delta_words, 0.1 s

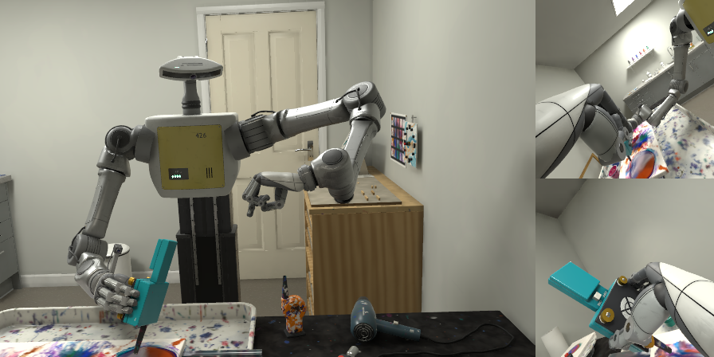R -287 424 930, 93 19 -32, -23 -37 -90, 86, tips 10 1 134, 26 104 137, 7 102 136, -10 103 132. L -51 286 1085, -57 82 0, 82 57 -1, 0, tips 23 -48 86, 19 -52 135, 7 -47 80, -11 -43 71. Base. Camera 1437, -1 18 98, 100 4 0

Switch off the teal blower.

R left 2 up 2 away 1 tipnear 1 ccw 1 tipright 2 close 15t499557490i499478502m499480498r500491501 L right 0t500500500i500500500m500500500r500500501 B500500500
